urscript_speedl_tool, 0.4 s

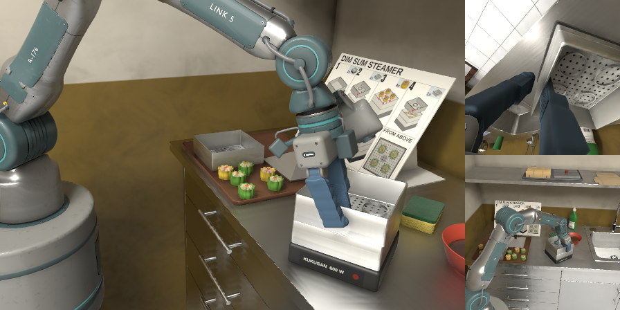R 177 330 570, 28 94 -16, 53 -1 85, 15. Camera 446, 1 37 93, 100 -2 0

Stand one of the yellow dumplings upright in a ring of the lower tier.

speedl(in_tool([0.001, 0.008, -0.004, 0.00, 0.00, 0.00]), a=5)
rq_move(213)
